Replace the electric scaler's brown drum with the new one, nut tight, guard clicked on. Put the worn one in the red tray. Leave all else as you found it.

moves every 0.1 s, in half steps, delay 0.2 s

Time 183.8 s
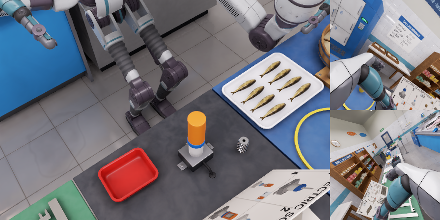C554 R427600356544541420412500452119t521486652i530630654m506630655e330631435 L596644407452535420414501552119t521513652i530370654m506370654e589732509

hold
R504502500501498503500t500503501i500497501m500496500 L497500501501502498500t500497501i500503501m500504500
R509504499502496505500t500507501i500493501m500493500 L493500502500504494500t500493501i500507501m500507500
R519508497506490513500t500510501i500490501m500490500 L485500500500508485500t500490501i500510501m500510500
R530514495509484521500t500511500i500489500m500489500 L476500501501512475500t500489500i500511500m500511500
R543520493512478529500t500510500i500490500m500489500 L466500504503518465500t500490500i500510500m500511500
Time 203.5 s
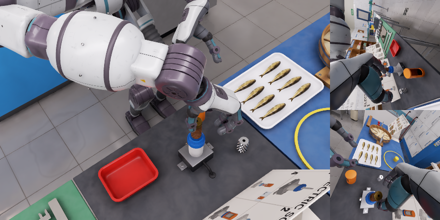C554 R520677366480598496596520520053t521518654i530591655m506591655e402610398 L519669411550571450571500571065t522485653i529400654m506399654e610658503

R498498542498508499500t504507500
R478500539500510500500t508506501
R460500525500510500500t513502502
R451502504501510498500t512495502
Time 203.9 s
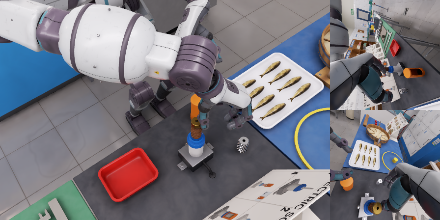C554 R523676372480598496597520516041t510529651i530591655m506591655e401607400 L520669411550571450571500571065t522485653i529400654m506399654e610658503

R456502476501510498500t507490502
R469504458500508500500t501488501
R494504450500508500500t497489501
R518502455500508500500t493494500
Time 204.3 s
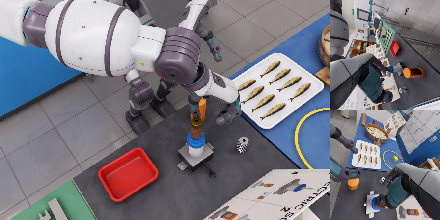C554 R515676372480598498598520510041t530530653i530591655m506591655e394608401 L519669412550571450571500571065t522485653i529400654m506399654e610658503

R536500473500508500500t492499500
R543500493500506500500t493503499
R537500515500506500500t495507499
R526500532500508500500t499509499
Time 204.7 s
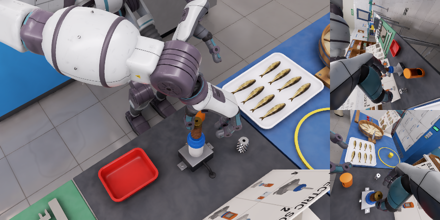C554 R519676365480598499598520504054t522516654i530591655m506591655e400608400 L519669411550571450571500571065t522485653i529400654m506399654e610658503

R505500541500508500500t503509500
R486500542500508500500t508506500
R467500530500510500500t513502501
R453502511500510500500t513495502
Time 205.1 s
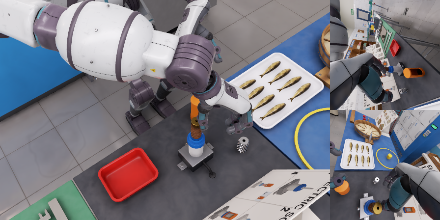C554 R523676370480598500598520501041t510530651i530591655m506591655e401605401 L520669411550571450571500571065t522485653i529400654m506399654e610658503

R452502485500510500500t508491502
R463504464500510500500t502487503
R487504452500508500500t497490502
R510502452500506500500t494495501
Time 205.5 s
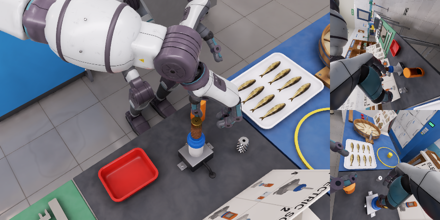C554 R516676372480598501598520494041t530529653i530591655m506591655e393605403 L519669412550571450571500571065t522485653i529400654m506399654e610658503

R531502469500506500500t494499500
R541500488500508500500t495502499
R539498511498508499500t498504499
R530498527498508499500t501506499
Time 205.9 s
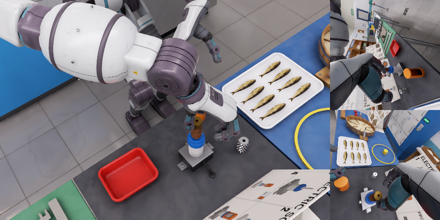C554 R518677363480598503597520489052t521518654i530591655m506591655e399605401 L519669411550571450571500571065t522485653i529400654m506399654e610658503

R511500539500508500500t503505500
R490500541500508500500t506502500
R469500531498508499500t505498501
R456502515500508500500t504495501
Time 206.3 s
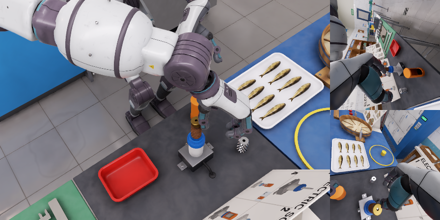C554 R523676370480598504597520484040t520530653i530591655m506591655e401601403 L520669411550571450571500571065t522485653i529400654m506399654e610658503

R452502490500508500500t500492501
R459502473500508500500t498493501
R468502477500508500500t495495500
R475502492500508500500t495499500
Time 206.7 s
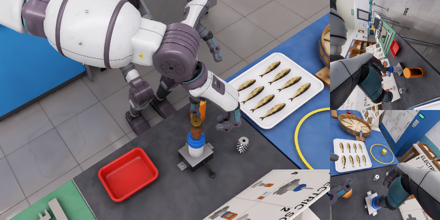C554 R515676370481598504595520478047t526524654i530591655m506591655e393602405 L519669412550571450571500570065t522485653i529400654m506399654e610658503

R484500502t497501500
Rt499502500
hold
Rt500502500
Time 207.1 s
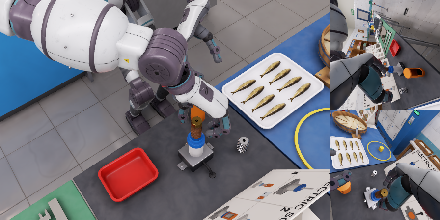C554 R511676369481598505595520474047t521523654i530591655m506591655e390602406 L519669411550571450571500571065t522485653i529400654m506399654e610658503

hold
hold
R507500498
R514500491
